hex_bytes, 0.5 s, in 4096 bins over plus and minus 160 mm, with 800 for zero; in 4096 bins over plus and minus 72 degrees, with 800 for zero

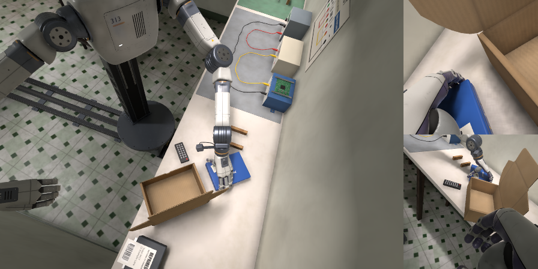R -410 660 123, -3 96 27, 99 0 12, 34, tips 15 23 124, 21 71 126, 4 72 125, -13 72 122, -28 74 109. L 149 901 229, -16 98 -7, -37 1 93, 96, tips 16 28 114, 21 -122 114, 4 -120 116, -12 -121 113, -28 -116 94. Base. Camera 1720, 9 90 43, 99 -10 0

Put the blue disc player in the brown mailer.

800800800800800800A618008008008008008008008008008008008008008008007F47567F982D7FE705000800800800800800800800800800800800800800800800800800800
